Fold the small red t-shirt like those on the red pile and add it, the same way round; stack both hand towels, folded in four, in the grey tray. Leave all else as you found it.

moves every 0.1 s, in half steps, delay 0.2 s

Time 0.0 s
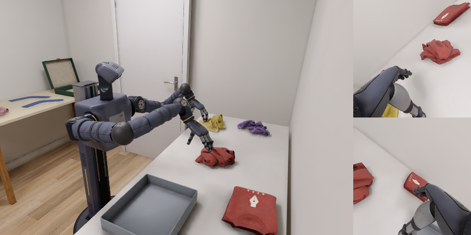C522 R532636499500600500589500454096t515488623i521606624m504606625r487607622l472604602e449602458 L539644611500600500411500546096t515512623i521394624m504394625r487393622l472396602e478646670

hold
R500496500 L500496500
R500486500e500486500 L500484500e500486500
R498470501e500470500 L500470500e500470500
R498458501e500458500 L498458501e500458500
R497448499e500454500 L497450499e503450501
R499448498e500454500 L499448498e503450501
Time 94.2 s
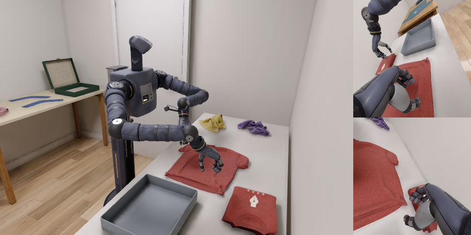C522 R539652473500600499597500522041t515519624i521574625m504575625r487574621l473576609e438606477 L514655556501600500495500600041t515481624i521426625m504426625r488425622l472424609e550612649

R499500498 L500500500
hold
R495500504502502499500t500503500i500497500m500497500r500497500l500497500 L501500504501498502500t500497500i500503500m500503500r500503500l501502500
R475500529500510500500t500508499i500496499m500499500 L510502526500488500500t500492499i500504499m500501500
R452502553500520500500t500503500i500498500m500498500r500498500l500498500 L519506548500478500500t500497500i500502500m500502500
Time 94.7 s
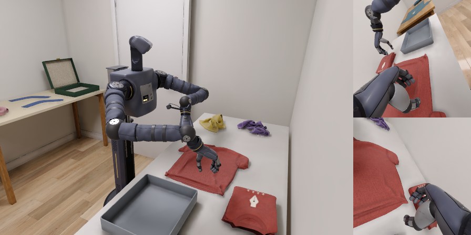C522 R538652473500600500598500522039t515520624i521574625m504574625r487574621l473576609e437606476 L514655557500600500495500600039t515481624i521426625m504426625r488426622l472424609e550612653

R439506564500524500500t501507499i500496499m500498500e433488487 L521508559500472500500t500492499i500504499m500502500l500501500
R439508564500522500500t501515496i500491498m500495499 L519510559500470500500t500502501i500500501
R443512559500522500500t500501500i500499500m499500500 L520512557500470500500t500494499i500503500
R446516553503524501500t499493501i500504501m499501500 L522512551500470500500t500504501i500498501
R448516548503524501500 L523514549502472499500i500499500m500499500
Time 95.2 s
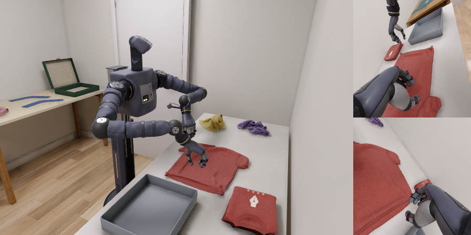C522 R524654489501600499600499502020t516533622i521565624m504570624r487572621l472574609e421604474 L519657571500600500471500596030t515475624i521430625m504429625r488428622l473426609e548614667

R448518544500524500500t500494501 L523516547502472499500i500498500
R449520541500524500500m500500501 L521516543500472500500
R452522538501524502500 L520518541500472500500e489500537
R455526533501522502500 L520520540500474500500
R456532530502522499500 L521522537502474499500
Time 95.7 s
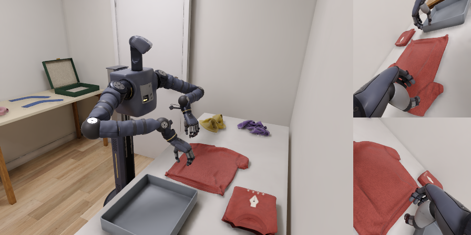C522 R509659501500600500598500478034t515522624i521571625m504572626r487572621l472574609e411605474 L526662584500600500445500583034t515478625i521429625m504428625r488428622l473426609e544616679

R456536530502524499500 L518522536502474499500
R458538529501524502500 L517524534500474500500
R461542526501524502500 L517526534500472500500
R466542522500522500500 L516526530500474500500
R479526512 L509516518500484500500
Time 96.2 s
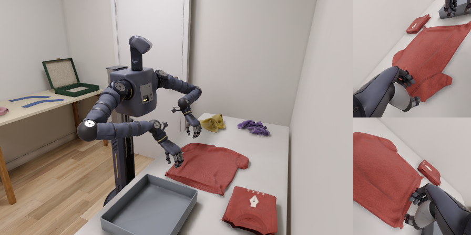C522 R499669508500600500591500459034t515522624i521571625m504572626r487572621l472574609e407609476 L530667593500600500427500569034t515478625i521429625m504428625r488428622l473426609e540618687

R493508505500504500500
L500500500
hold
R500502500t500504500i500496500m500496499r500496500l500496500 L497502497
R495508504i500498500m500498500 L476512477499504498500
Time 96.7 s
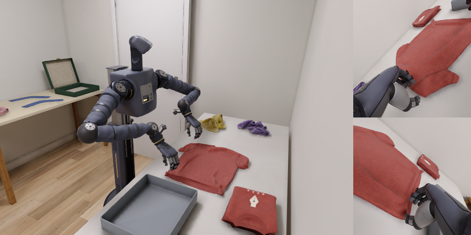C522 R496672510501600500589499454034t515522624i521571625m504572626r487572621l472574609e406611477 L531669595500600500423500563034t515478625i521429625m504428625r488428622l473426609e539619688

R490516506499500498500t501513498i500494499m501496499 L455524457498506494500
R488520507t500502500i500499500m500499500 L449528451496508495500e498546441
R488520507497500497500t501511497i500493499m500496499 L453528456496508495500e499536449
R491518505t499495501i500501500m500499500e498502501 L467526470496508495500e493528466
R495518504499500498500 L476524482496508495500
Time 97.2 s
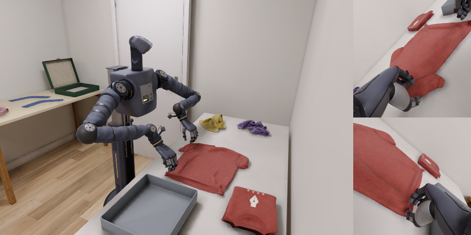C522 R494676511502600499589498454021t516531623i521566625m504567625r487568621l472570609e405612477 L522675586503600498426504567034t515478625i521429625m504428625r488428622l473426609e539628677

R497518503499500498500i500503501 L486522491
R497520503 L492520497
R498518501 L497516499
R500516500 L497516499
R500516500 L500516500
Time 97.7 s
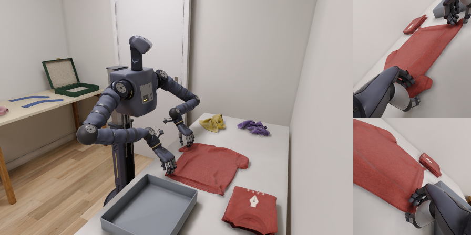C522 R493681512503600498589496454026t515526624i521567625m504567625r487568621l472570609e405614478 L518681583505600496429507570034t515478625i521429625m504428625r488428622l473426609e537632674

R500516500 L500514500
hold
hold
hold
hold
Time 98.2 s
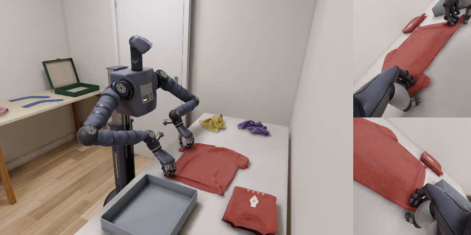C522 R493684512503600498589496454026t515526624i521567625m504567625r487568621l472570609e405615478 L518683583505600496429507570034t515478625i521429625m504428625r488428622l473426609e536633675

R502500499t500504500i500495500m500497500r500496500l500496500 L502502499t500495500i500504500m500504501r500504500l500505500
Rt500505500m500496500l500495500 L503502497501500502500t500494500i500505500r500505500
R504500499501500502500t500505500i500494500m500496500r500496500l500494500 L503502497i500505500m500505500r500505500l500505500
R504502499t500504500i500494499m500496500r500496500l500494500 L503502497t500495500i500505500m500506500r500505500l500505500
R504502499501500502500t500504500i500494500m500496501r500496500l500494500 L505502496t500495500i500505500m500505500r500505500l500505500
R504500499t500504500i500495500m500496501r500496500l500494500 L505502496501500502500i500505500m500505500r500505500l500505500
R504500499501500502500t500504500i500495500m500496500r500495500l500494500 L504502499t500495500i500505500m500505500r500505500l500505500
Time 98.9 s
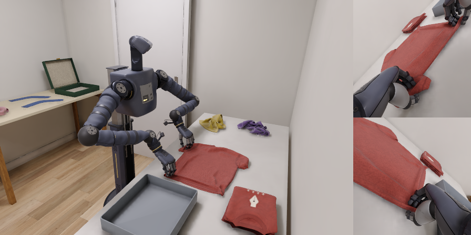C522 R494684511502600499589497454012t515533624i521559625m504560625r487561621l472561610e406615478 L519683582504600496429506570019t515470625i521436626m504436625r488436622l472434609e536633674

R503502497t500504500i500494500m500495500r500495500l500494500 L504502499503500501500t500495500i500506500m500505500r500505500l500505500
R503502497501500502500t500504500i500494500m500495500r500495500l501494500 L504502499503500501500t500495500i500506500m500505500r500505500l500505500
Rt500505500i500494499m500495500r500495500l501494500 L504502499503500501500t500495500i500506500m500505500r500505500l500505500
R502502499501500502500t500505500i500493498m500495500r500495500 L504502499t500495500i500506500m500505500r500505500l500505500
R504502499t500507500m500494500r500495500l500497499 L503504497503500501500t500494500i500506500m500505500r500506500l500505500
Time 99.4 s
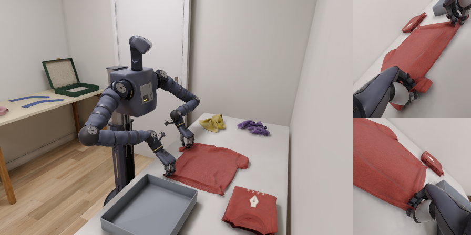C522 R495683511501600499589499454001t515537625i521552626m504554626r487554621l472552610e407615478 L520683581503600497429505570004t515463625i521444626m504443625r488443622l472442609e537633673

R502502499503500501500t500503499m500494499r500495500 Lt500493500i500507499m500505500r500506500l500505500
Rt501512496i499494498m500497498 L502504499501500502500t500492499i500507498m500505500r500506500l501505500
Rt502525491i498488495m501494496 Lt500496498m500506499l501505500
Rt504536484i497483492m501492495 L501504502t501489497i499506498m500502499
Rt504537482i497481491m501490495 Lt502476491i498512495m501505497
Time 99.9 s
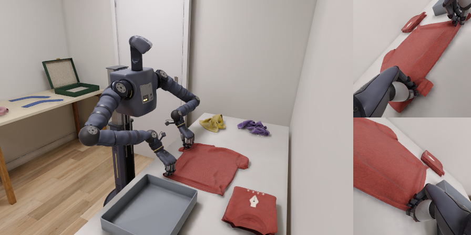C522 R495683511501600500589500454000t515537626i522550626m504551626r487548622l472549609e407615478 L520683580503600497429504570000t515463626i522449626m504449626r488452622l472450609e537633673

Lt504464485i498517493m501507496
Rt504535483i497481491 Lt504462482i498520491m501509495
hold
hold
R504492499501500504500 L504486499503498503500
R507484497503500507500 L509470496507494506500e517484483
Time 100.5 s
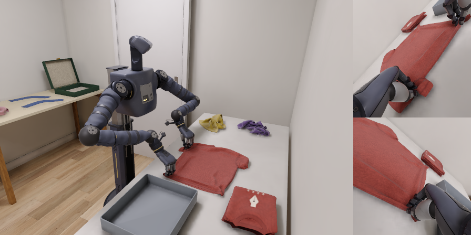C522 R495684511500600500589500454000t515539625i521551626m505550625r487548622l472549609e407615478 L520683581502600497429504570000t514461626i521449626m505449625r488453622l473452609e537633673

R509480495504500509500 L514462492507494508500
R510478494504500509500 L515464490507494508500
R512478493505500509500 L521464488507494508500
R517480493505500509500 L527466485507492508500
R520482490504500509500 L534470483507492508500
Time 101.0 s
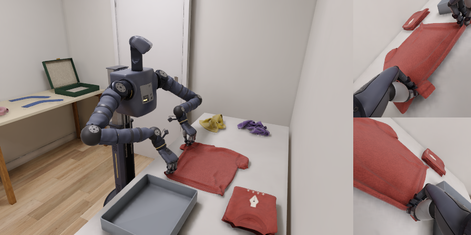C522 R497679509493600504589508454000t515539625i521551626m504550625r487547622l472549609e410613477 L524674579496600504425495566000t514461626i521449626m505449625r488453622l473452609e541628668

R522484489503500507500 L538474481507494508500
R523486487505500507500 L541476478507494508500
R525486488505500509500 L543480477507494508500
R527490485505500509500e531494497 L544484476505494509500e512478476
R529492487504500509500 L546490476505492509500
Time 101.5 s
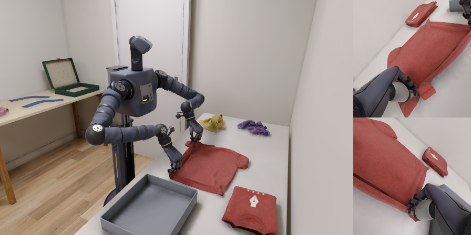C522 R502674507485599508587517455000t515540625i521551626m504550625r487547622l472549609e416613476 L533667574488599510422484561000t514461626i521449626m505449625r488453622l473452609e545624661

R527496485504500509500 L548496475505492509500
R527500485505500507500 L546502476505494509500
R527502485505500507500 L544504476505494507500
R525502488504500509500 L543506477505494507500
R523504487504500509500 L543512477505494509500
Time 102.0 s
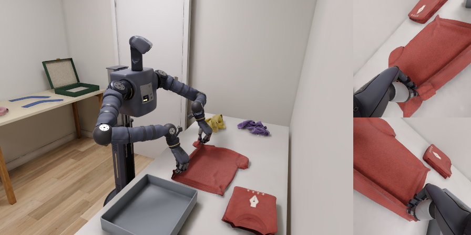C522 R510674503477597512586526456000t515540625i521551626m504550625r487547622l472549609e425613477 L546667567479597514420475554000t514461626i521449626m505449625r488453622l473452609e547620654

R524508489504500509500 L540518480505492509500
R522510489503500507500 L534522483505492509500
R516514492505500507500 L528526485505494509500
R512516493505500509500 L523530487505494507500
R510516494504500509500 L518532491505494507500
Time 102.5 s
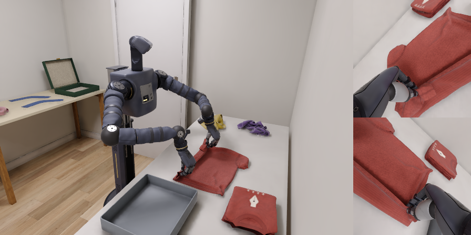C522 R515676500469593517583535457000t515540625i521551626m504550625r487547622l472549609e432614478 L556672562469593518419464547000t514461626i521449626m505449625r488453622l473452609e546621647

R507518497503500507500 L513534495505494509500
R506520498503500507500 L511534496505494509500e495504482
L505522496
R502504499501500502500 L502508499500498500500
hold
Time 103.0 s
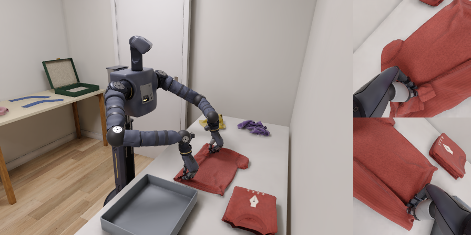C522 R517680499463591519581542458000t515540625i521551626m504550625r487547622l472549609e437616480 L558679560462590520420457542000t514461626i521449626m505449625r488453622l473452609e545622642

hold
hold
hold
R506500498 L504500499
R510500494 L507500497
R514500492 L510500494
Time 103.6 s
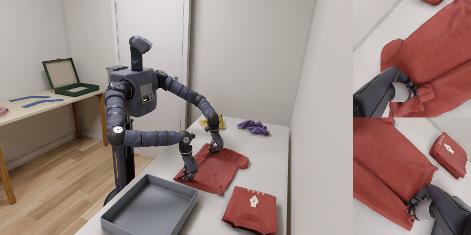C522 R517680499463591519581542458000t515540625i521551626m504550625r487547622l472549609e437616480 L558680560463591520420458542000t514461626i521449626m505449625r488453622l473452609e545622642

R514500492 L510500494
R509500496
L502500499
R500500500
hold
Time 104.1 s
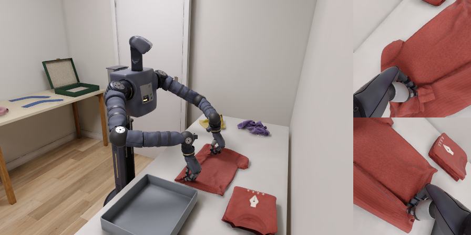C522 R520680498463591519581542458000t515540625i521551626m504550625r487547622l472549609e440617481 L560680559463591520420458542000t514461626i521449626m505449625r488453622l473452609e545622640

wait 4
Rt504532484i498481491m500492495l500501501 Lt505465484i498519492m500508496l499499500
Rt503519491i499492496m500500498r500507501l498507501 Lt503479491i500505498m499500498r499493500l499494501
Rt501497498i500508500m500510500r499516501l499516501 Lt501501498i500491500m499489500r499483501l498483501
Rt500484500i500515501m500515501r500518501l500518500 Lt500515499i499484501m500484501r500480500l499480501
Rt501482500i500516500m500513500r501511499l501512500 Lt501519500i499484500m500484500l501487500
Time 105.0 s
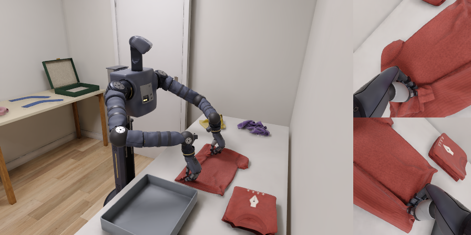C522 R520680498463591519581542458000t514541624i521554626m504554625r487554622l471556610e440617481 L561680559463591520420458542000t515459624i522446626m504445625r487446622l471445610e545622640

Rt500486501i500512499m500511500r501508499l501507499 Li499488499m500491500r501492499l501494499
Rt500495500i500505499m500506500l501505499 Lt500505500i500495499l501496499
Rr500504500 Li500499499
hold
hold
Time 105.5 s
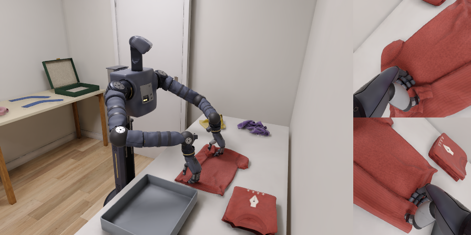C522 R520680498463591519581542458031t515524624i521570625m504570625r488569622l472571609e440617481 L561680559463591520420458542031t515476625i521430625m504430626r488430622l472429609e545622640

R502498499 L502498499
hold
R504498499 L503498497
R506498498 L505498496
R506496498 L506496498
R506496498 L506496498
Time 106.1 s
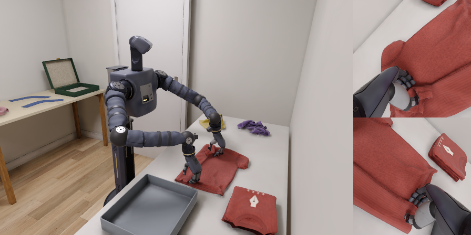C522 R521680497463591519581542458031t515524624i521570625m504570625r488570622l473572609e440616481 L561679559463591520420458542031t515476625i521431625m504430626r488430622l472428609e545622640

R507496495 L507496497
R509496495 L509496495
R509494495499500498500 L510492494
R511486496497500493500 L513484495498500494500
R514476492493500488500 L518476495493500488500
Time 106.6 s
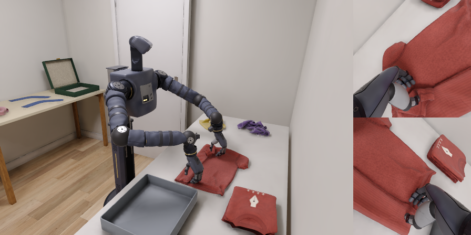C522 R523679496463591519581541458031t515524624i521570625m504570625r488570622l473572609e442616481 L564678558463591520420458542031t515476625i521431625m504430626r488430622l472428609e545621638

R518468491492500486500 L521470494492500484500
R520466490492500486500t500502500i500499500r500495500l500495500e495484493 L528468494492500484500t500502500i500498500m500498500r500498500l500498500
R524468489492500484500t501508498i500496499m500498499r500497500l500497500e495484493 L531468492492500484500
R525472486491500482500t500502500i500499500m500499500r500499500l500499500 L535472491491500482500m500499500
R526474484490500480500t500508498i500496499m500498499 L537476490491500482500
